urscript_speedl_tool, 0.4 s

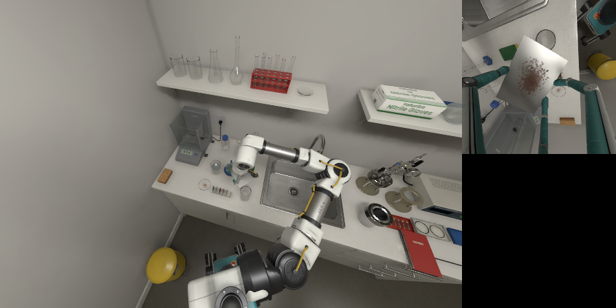R 30 784 446, -11 95 29, -88 5 -48, 87, tips 0 -78 198, 26 27 199, -19 28 198. Base. Head -14 53. Camera 1040, 0 80 60, 100 0 0

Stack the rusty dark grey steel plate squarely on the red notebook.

speedl(in_tool([0.001, -0.002, 0.001, 0.00, 0.00, 0.00]), a=5)
rq_move(150)
set_thumb([0.000, 0.000, 0.000])
set_index([0.000, 0.000, 0.000])
set_middle([0.000, 0.000, 0.000])
set_base([-0.103, -0.217, -0.202])
set_head([0.00, 0.00])
